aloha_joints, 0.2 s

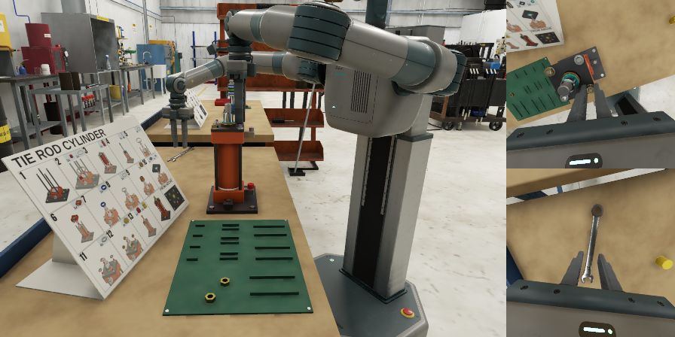R joints 110 82 -125 95 -89 74 -29, 483 -627 45, 0 0 -100, -66 76 0, 34. L joints 100 3 -83 101 -79 95 -123, 476 -106 247, 0 0 -100, -67 -74 -1, 16. Torso joints 637. Base. Camera 962 745 430, -50 -80 -33, -85 53 1
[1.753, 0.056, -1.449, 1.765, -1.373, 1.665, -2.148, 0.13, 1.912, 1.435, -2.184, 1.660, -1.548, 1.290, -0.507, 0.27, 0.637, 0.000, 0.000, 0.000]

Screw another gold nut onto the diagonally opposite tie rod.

[1.754, 0.056, -1.449, 1.764, -1.371, 1.666, -2.148, 0.24, 1.912, 1.435, -2.184, 1.660, -1.548, 1.290, -0.507, 0.27, 0.637, 0.000, 0.000, 0.000]
